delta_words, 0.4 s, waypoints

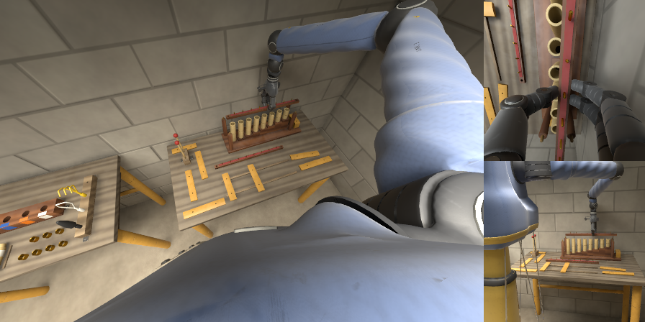R 164 694 829, 0 100 1, -30 -1 95, 16, tips 0 -20 176, 15 18 177, -15 18 177. Base. Head -16 58. Camera 928, 0 85 52, 100 0 0

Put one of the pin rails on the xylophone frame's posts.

R left 35 down 5 away 27 tipaway 0 close 15t500526488i500480492m500479492
